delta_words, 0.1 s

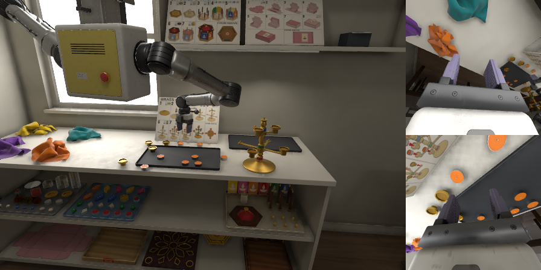R -105 451 1312, 0 100 -1, 82 -1 -57, 62. L -737 188 1406, 0 100 0, 95 0 31, 52. Base. Camera 570, 0 35 94, 100 -1 0

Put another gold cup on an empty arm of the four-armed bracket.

R left 53 down 28 away 18 ccw 1 L right 0 tipaway 0
